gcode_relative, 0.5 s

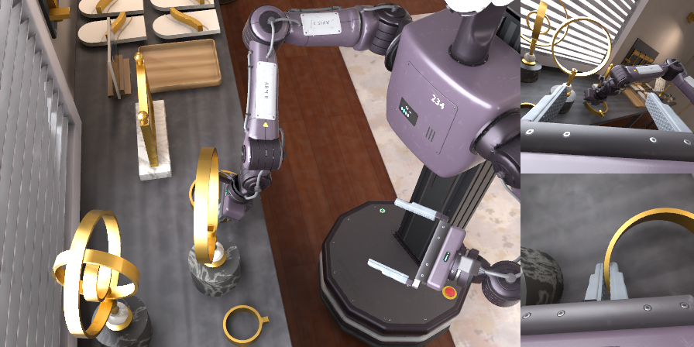R 601 -150 36, 42 -22 -88, -53 -85 -5, 7. L 418 218 358, 50 -86 -8, -77 -48 42, 110. Camera 875 539 1223, -30 -51 -81, -87 49 1

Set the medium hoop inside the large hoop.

T1 G91 G1 X-47.8 Y52.2 Z66.0 A13.7 B-13.4 C18.0 S0.2
T2 G91 G1 X-0.1 Y-0.3 Z0.1
